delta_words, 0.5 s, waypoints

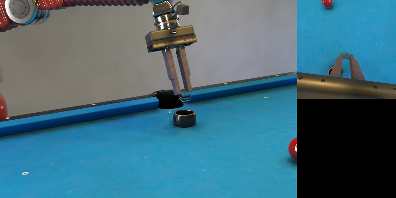R 82 212 958, 18 95 -26, -92 7 -38, 22. Camera 1105, -1 24 97, 100 5 0

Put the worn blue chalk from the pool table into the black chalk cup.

R right 3 down 13 away 101 tipaway 13 ccw 1 tipleft 2 close 22
